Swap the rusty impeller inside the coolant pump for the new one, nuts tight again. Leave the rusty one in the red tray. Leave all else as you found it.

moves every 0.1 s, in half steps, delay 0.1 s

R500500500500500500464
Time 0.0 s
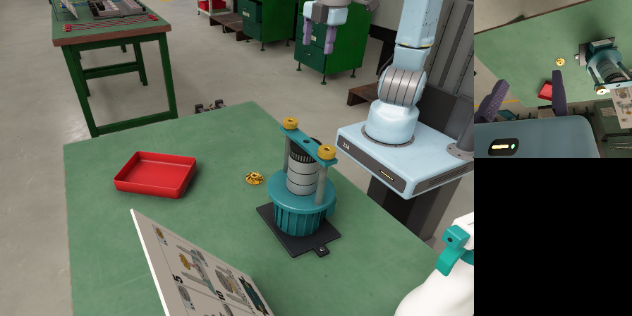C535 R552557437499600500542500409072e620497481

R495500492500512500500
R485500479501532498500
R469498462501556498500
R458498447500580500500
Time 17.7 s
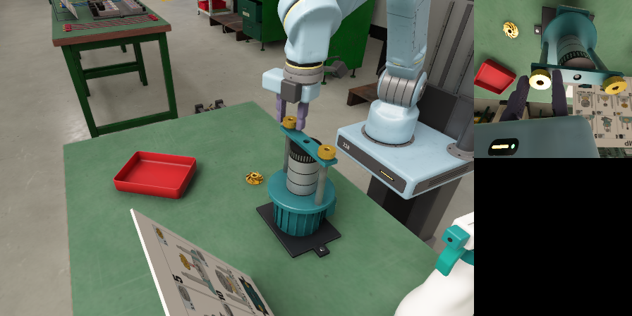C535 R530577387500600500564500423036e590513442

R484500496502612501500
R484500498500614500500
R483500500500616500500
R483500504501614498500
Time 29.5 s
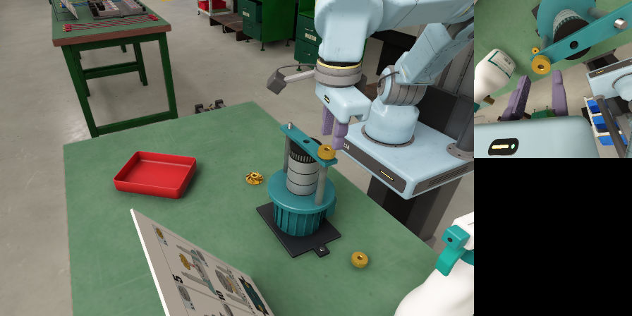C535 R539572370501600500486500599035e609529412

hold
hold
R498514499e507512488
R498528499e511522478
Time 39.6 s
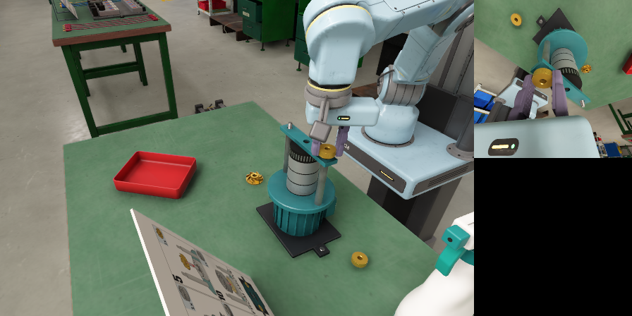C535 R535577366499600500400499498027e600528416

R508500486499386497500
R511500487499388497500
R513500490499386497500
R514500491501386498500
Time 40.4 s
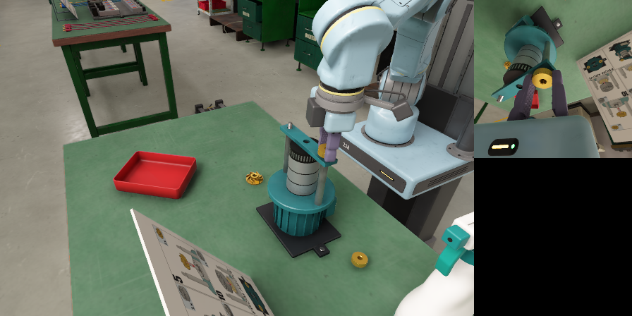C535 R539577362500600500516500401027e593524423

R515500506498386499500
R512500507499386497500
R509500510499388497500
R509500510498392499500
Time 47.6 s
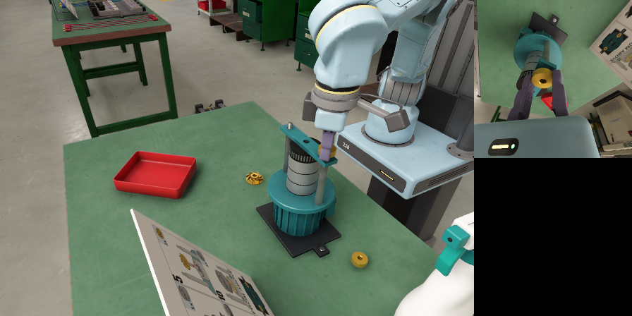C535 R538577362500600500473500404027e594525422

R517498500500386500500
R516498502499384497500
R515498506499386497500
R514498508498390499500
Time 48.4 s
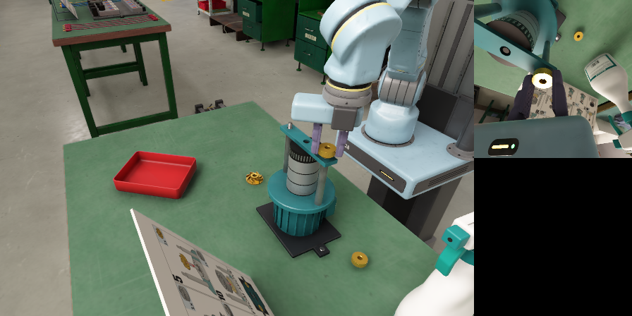C535 R542577365500600500599500483027e590520431

R500496511498392499500
R498496510499394497500
R496498509499396497500
R493500506498396499500
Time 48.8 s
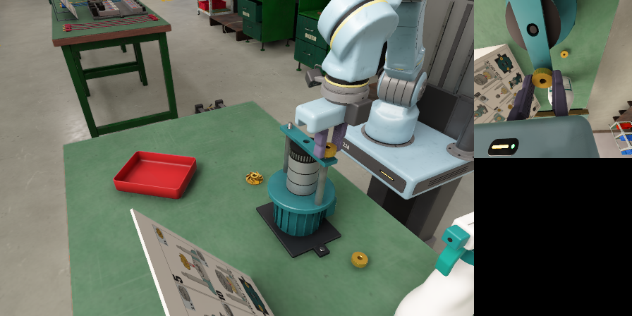C535 R542576367500600500581500559027e586519435

R492500503498396499500
R493500502500396500500
R491500501501398498500
R493500497499410497500
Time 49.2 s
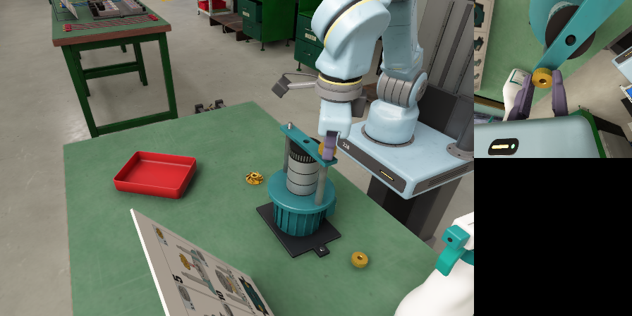C535 R539576369499600500516500599027e582519438

R494500498499428497500
R497496497498458499500
R499496497
hold
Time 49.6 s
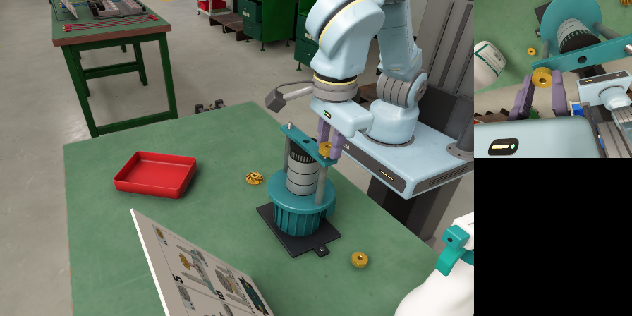C535 R538576369500600500464500593027e578521439

hold
R503484499500504500500
R507472498500510500500
R525472501500532500500
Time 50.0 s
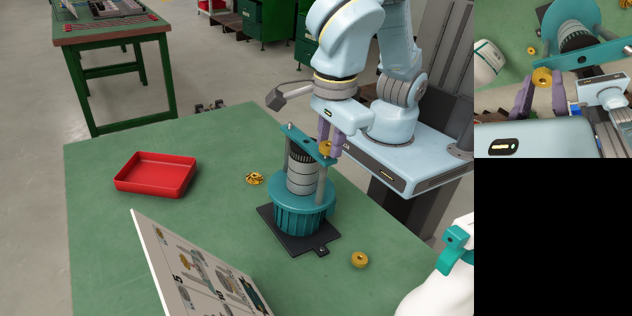C535 R538575369500600500464500593027e578520439

R539480504500556500500
R554486504500576500500
R561496504500586500500
R559506503502588501500e550476504
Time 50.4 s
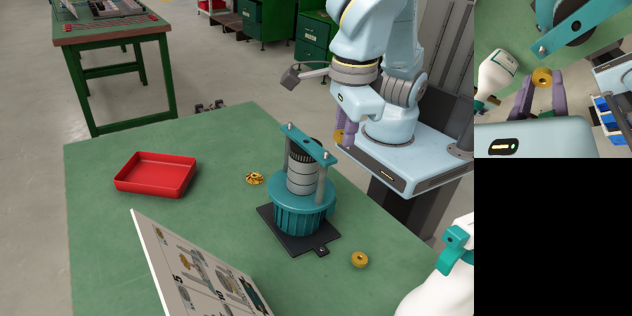C535 R546570369500600500501500600027e585516441

R552510503502590501500e547480501
R545518500500588500500
R539524498500590500500
R534530496500588500500
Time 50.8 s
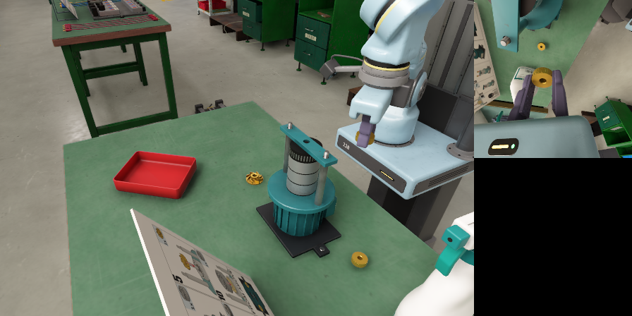C535 R557572369500600500563500578027e594512442

R528538494500588500500
R521544491502590501500
R513552488502592501500
R510560485500594500500
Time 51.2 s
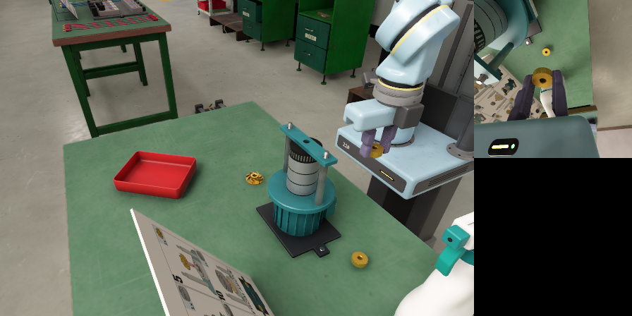C535 R563580368500600500598500522027e599511439

R508564486500596500500
R504566484500596500500
R504568484502598501500
R504570484502600501500
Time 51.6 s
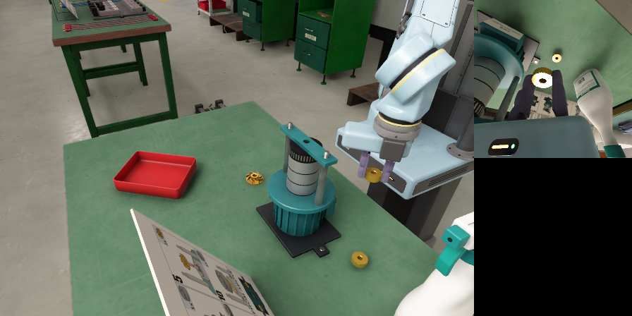C535 R565594365500600500588500453027e601515432

R505570482502598501500e521528452
R502570484500596500500
R504582484499592502500
R502590488499578502500
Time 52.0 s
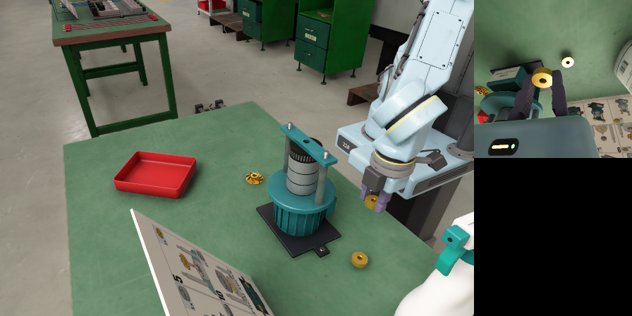C535 R566610361500600500534500406027e604521422

R503588493500550500500
R501578498500526500500
R500554500
R500530500500502500500
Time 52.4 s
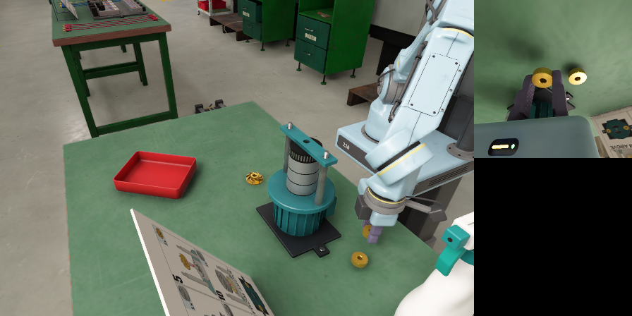C535 R566628359500600500494500400027e605529413

R499512502
R500504500
hold
hold
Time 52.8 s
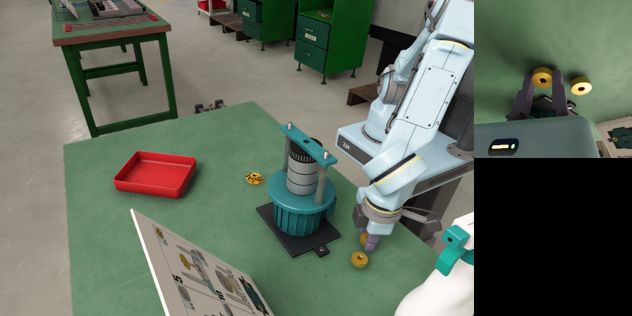C535 R566632359500600500492500400027e604531411

R500502500500500500510
R500502500500500500508
hold
hold
hold
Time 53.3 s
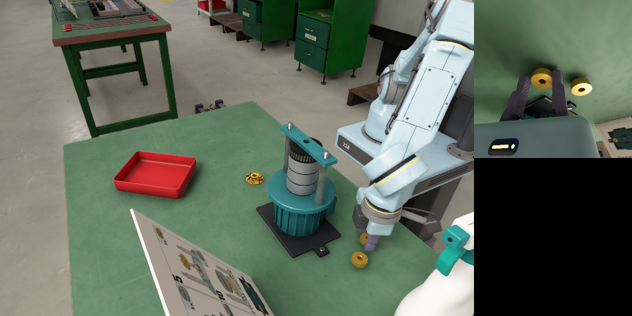C535 R566633359500600500492500400035e604531411

hold
R500486496
R500468496
R497442501500504500500
R495420507500510500497
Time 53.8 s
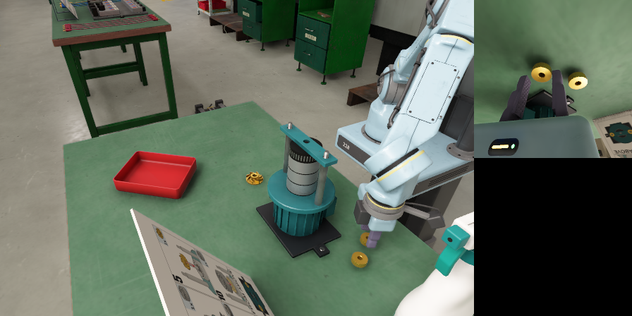C535 R566628359500600500492500400035e605530412

R488404515500520500500
R485404522501528498500
R481406527500534500500
R480406531500538500500
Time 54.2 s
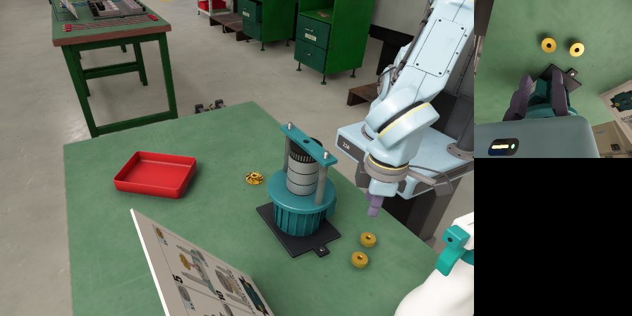C535 R564608363500600500475500403032e608522420

R476408534500540500500
R468408533502544501500
R460414532502546501500
R450420530500548500500
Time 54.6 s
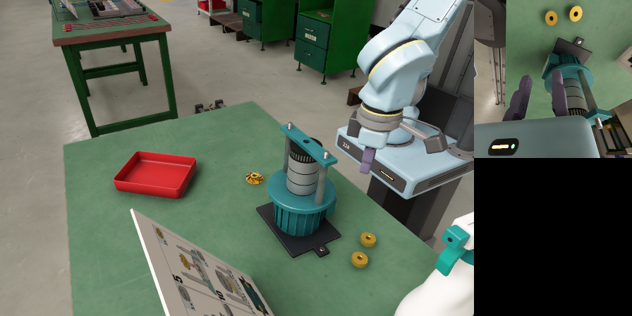C535 R558587370500600500446500416032e610515428

R432434527500550500500
R419450520500548500500
R409476514500546500500
R408496510500540500500
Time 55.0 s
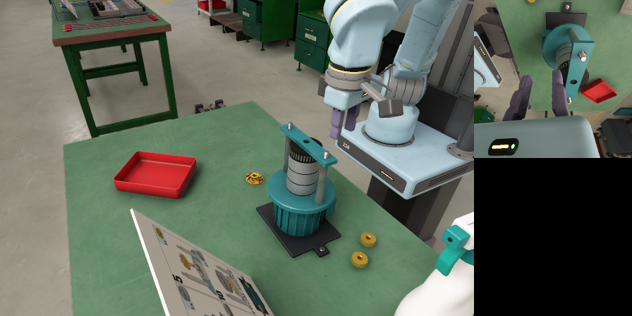C535 R543574375500600500420500440032e605515430

R429514505500528500500
R458524503500516500500
R482518502
R494506500500502500500
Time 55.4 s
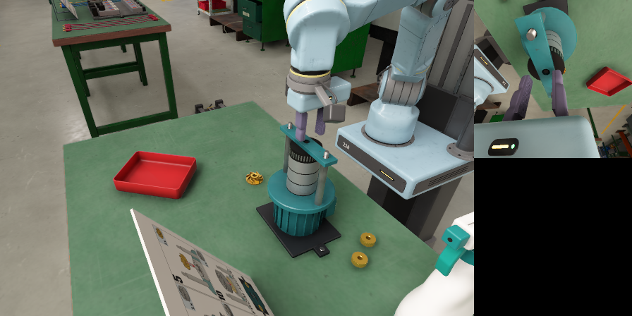C535 R530577376500600500410500456032e595522425

hold
hold
R498510499
R498516499
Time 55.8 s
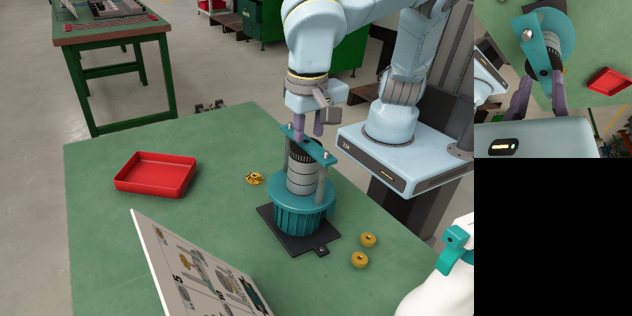C535 R529577376500600500410500457032e595522424

R502518501
R504514501
R504508501
hold
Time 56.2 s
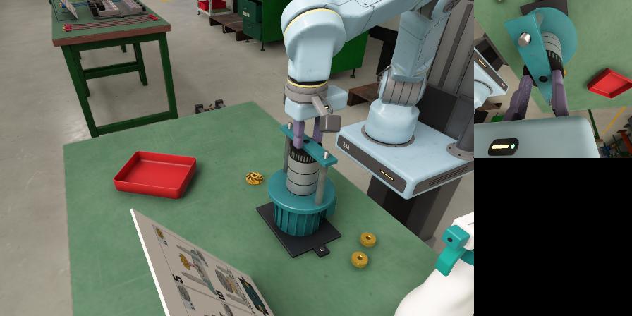C535 R530581376500600500410500457032e595522424

hold
R500498500500500500468
hold
hold
hold
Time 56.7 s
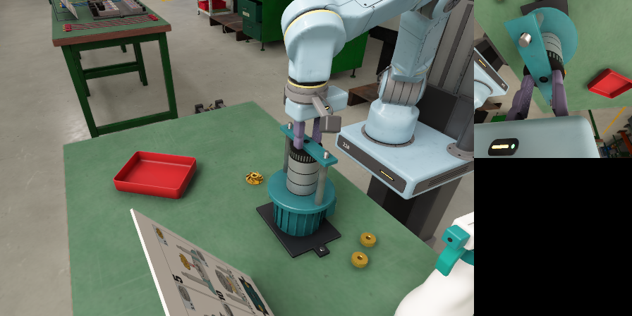C535 R530581377500600500410500457027e595522424

hold
hold
hold
hold
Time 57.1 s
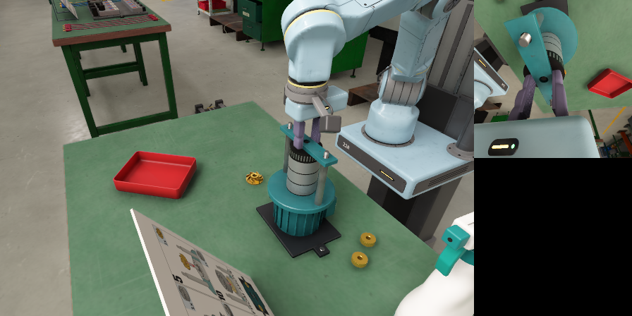C535 R530581377500600500410500457026e595522424

R500482500
R498464499
R489454502
R470458506
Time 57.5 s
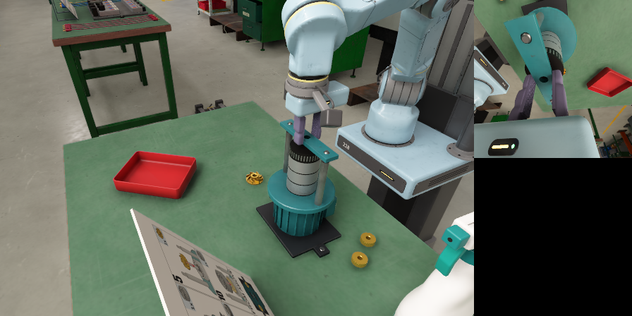C535 R530577376500600500410500457026e595522425

R436476512
R412498517
R404528525
R413550531
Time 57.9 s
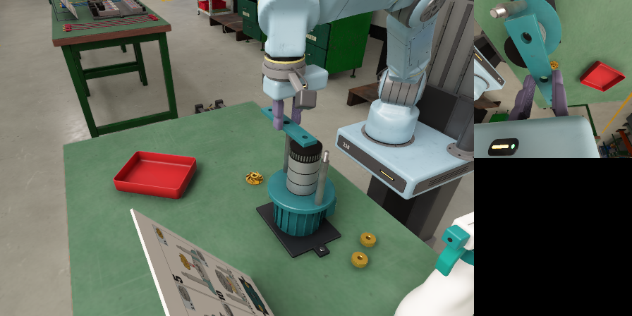C535 R517572379500600501410501457026e584527424

R427572534
R439584536
R451592537
R460596538e478526496
